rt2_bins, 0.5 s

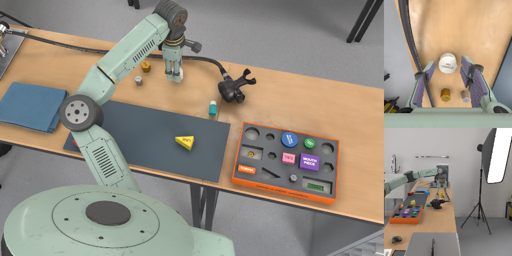R 778 83 43, 0 0 -100, -100 1 0, 57. Camera 88 -147 1000, 45 12 -89, 22 -98 -2

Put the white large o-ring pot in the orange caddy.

0 128 128 126 128 128 130 184
